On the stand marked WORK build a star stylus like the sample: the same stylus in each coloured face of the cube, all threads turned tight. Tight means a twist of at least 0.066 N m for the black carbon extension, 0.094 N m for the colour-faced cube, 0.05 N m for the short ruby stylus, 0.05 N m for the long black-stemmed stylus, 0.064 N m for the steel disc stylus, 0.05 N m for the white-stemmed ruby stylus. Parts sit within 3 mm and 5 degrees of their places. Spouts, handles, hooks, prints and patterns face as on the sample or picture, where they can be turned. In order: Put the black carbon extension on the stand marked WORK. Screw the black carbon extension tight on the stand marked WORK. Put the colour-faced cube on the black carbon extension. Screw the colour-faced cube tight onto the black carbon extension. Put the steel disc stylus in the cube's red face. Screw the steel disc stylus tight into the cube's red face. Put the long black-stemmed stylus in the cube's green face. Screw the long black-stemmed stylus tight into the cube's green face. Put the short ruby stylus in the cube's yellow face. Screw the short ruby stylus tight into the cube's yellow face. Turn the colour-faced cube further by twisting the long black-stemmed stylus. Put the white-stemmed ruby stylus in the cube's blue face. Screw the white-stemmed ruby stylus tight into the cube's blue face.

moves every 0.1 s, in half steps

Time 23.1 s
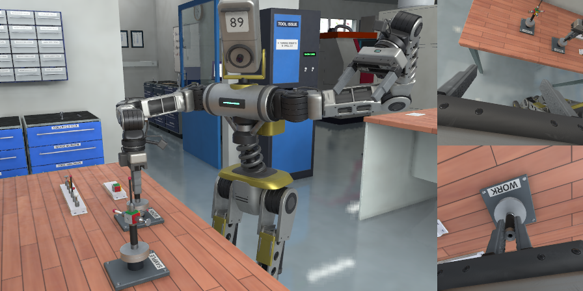C513 R438599512500600500544500410016e418548582 L581524474439574473453494588110e635531539

hold
R500500500500550500500
R500500500500598500500
R500500500500614500500e503516498
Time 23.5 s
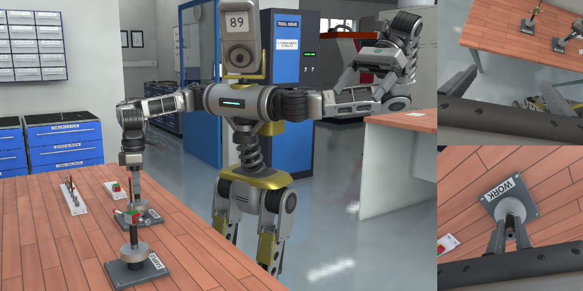C513 R438599512500600500509500400016e419548582 L581524474439574473453494588110e635531539

R500500500500616500500
R500500500500616500500
R500500500500614500500
R500500500500614500500
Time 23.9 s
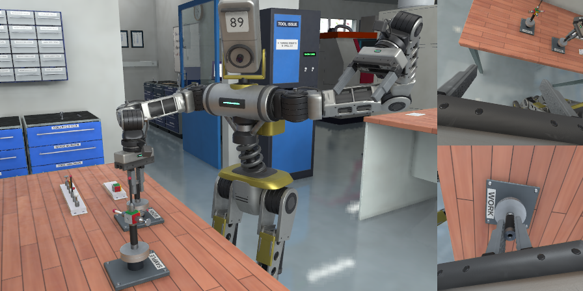C513 R438599512500600500429500429016e419551582 L581524474439574473453494588110e635531539

R500500500500616500500
R500500500500616500500
R500500500500616500500
R500500500501616502500
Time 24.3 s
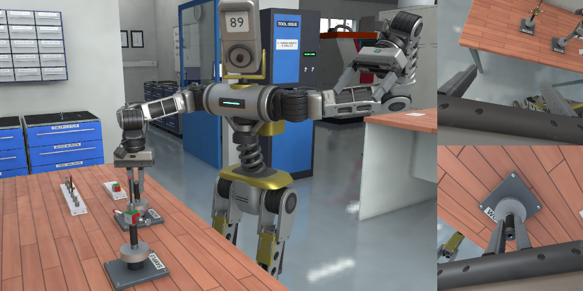C513 R438599512500600500401500510016e419553582 L581524474439574473453494588110e635531539

R500500500500616500500
R500500500500616500500
R500500500500614500500
R500500500500614500500
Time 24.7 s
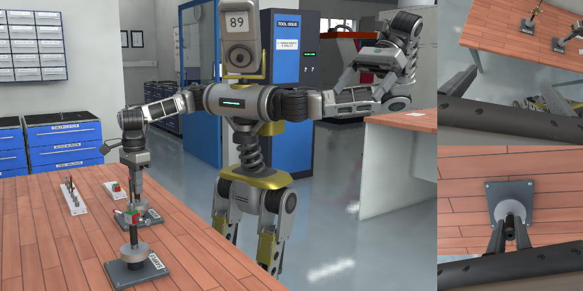C513 R437599512500600500444500583016e420555582 L581524474439574473453494588110e635531539

R500500500500616500500
R500500500500616500500
R500500500500616500500
R500500500500616500500
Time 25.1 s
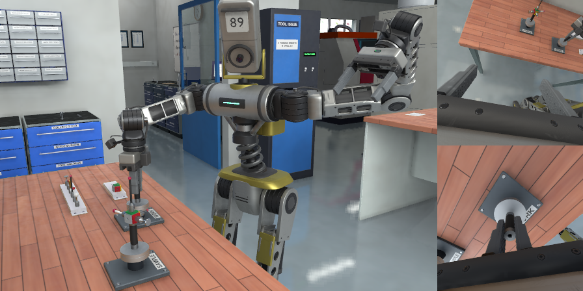C513 R437599512500600500529500596016e421557582 L581524474439574473453494588110e635531539

R500500500500610500500
R500498500500586500500
R500498500500556500510
R500498500500528500500
